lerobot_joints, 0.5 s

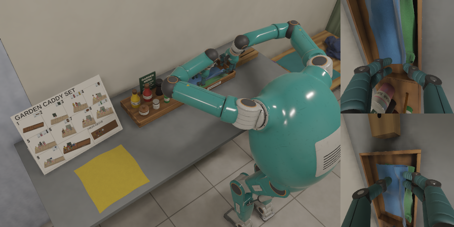R joints 101 55 -70 114 -112 86 82, 526 -94 898, 37 1 -93, -93 1 -37, 23, tips 0 -20 145, 12 19 146, -12 19 147. L joints 104 57 -74 114 -110 83 -108, 529 103 901, 38 0 -93, -91 18 -37, 23, tips 0 21 146, 12 -19 147, -12 -19 147. Torso joints 415. Base. Camera -451 974 2074, 55 -39 -74, -58 -81 0
{"right_j1.pos": 100.6, "right_j2.pos": 54.7, "right_j3.pos": -70.0, "right_j4.pos": 113.7, "right_j5.pos": -111.7, "right_j6.pos": 86.2, "right_j7.pos": 82.2, "right_grip.pos": 18, "right_thumb_x.pos": 0.0, "right_thumb_y.pos": -20.3, "right_thumb_z.pos": 145.4, "right_index_x.pos": 11.5, "right_index_y.pos": 19.3, "right_index_z.pos": 146.2, "right_middle_x.pos": -11.5, "right_middle_y.pos": 19.4, "right_middle_z.pos": 146.9, "left_j1.pos": 103.6, "left_j2.pos": 57.0, "left_j3.pos": -73.8, "left_j4.pos": 114.1, "left_j5.pos": -110.3, "left_j6.pos": 83.2, "left_j7.pos": -108.2, "left_grip.pos": 18, "left_thumb_x.pos": 0.0, "left_thumb_y.pos": 20.7, "left_thumb_z.pos": 146.0, "left_index_x.pos": 11.5, "left_index_y.pos": -19.1, "left_index_z.pos": 147.0, "left_middle_x.pos": -11.5, "left_middle_y.pos": -18.7, "left_middle_z.pos": 146.6, "t1.pos": 414.8, "forward.pos": 0.0, "left.pos": 0.0, "turn_left.pos": 0.0}

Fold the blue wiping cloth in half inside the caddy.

{"right_j1.pos": 103.0, "right_j2.pos": 55.5, "right_j3.pos": -67.6, "right_j4.pos": 113.6, "right_j5.pos": -105.6, "right_j6.pos": 89.0, "right_j7.pos": 80.3, "right_grip.pos": 18, "right_thumb_x.pos": 0.0, "right_thumb_y.pos": -20.1, "right_thumb_z.pos": 145.3, "right_index_x.pos": 11.5, "right_index_y.pos": 19.5, "right_index_z.pos": 146.3, "right_middle_x.pos": -11.5, "right_middle_y.pos": 19.8, "right_middle_z.pos": 146.2, "left_j1.pos": 105.5, "left_j2.pos": 57.9, "left_j3.pos": -71.2, "left_j4.pos": 114.4, "left_j5.pos": -104.6, "left_j6.pos": 86.2, "left_j7.pos": -105.0, "left_grip.pos": 18, "left_thumb_x.pos": 0.0, "left_thumb_y.pos": 21.0, "left_thumb_z.pos": 145.4, "left_index_x.pos": 11.5, "left_index_y.pos": -18.8, "left_index_z.pos": 146.9, "left_middle_x.pos": -11.5, "left_middle_y.pos": -18.6, "left_middle_z.pos": 146.7, "t1.pos": 414.8, "forward.pos": -0.1, "left.pos": 0.1, "turn_left.pos": 0.0}
